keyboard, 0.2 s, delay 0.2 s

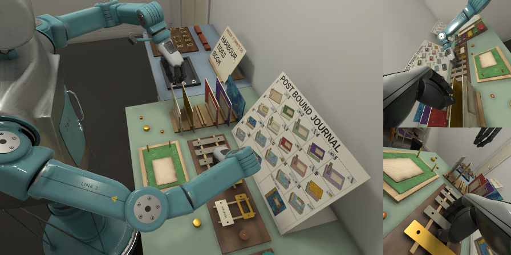R 101 761 485, 0 100 0, -25 0 97, 32, tips 15 23 124, 21 70 125, 4 70 125. L -61 574 741, 0 100 0, -75 0 66, 6, tips 15 -36 125, 21 -57 125, 4 -57 125. Base. Camera 781, 0 74 67, 100 -1 0

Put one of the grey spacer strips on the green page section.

R> x9 thumb 0 4 0 index 0 -5 1 middle 0 -3 0
